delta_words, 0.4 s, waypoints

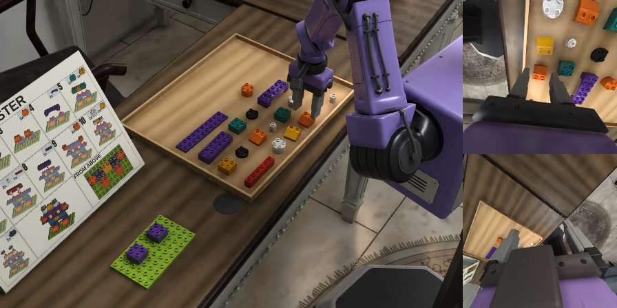R 306 767 1538, 0 100 0, 98 0 21, 94. L 183 1009 1159, 0 100 -1, -78 0 62, 41. Camera 1069, 0 71 70, 100 0 0

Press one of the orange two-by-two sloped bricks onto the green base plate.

R left 1 tipaway 0 L right 5 down 12 away 6 tipaway 0
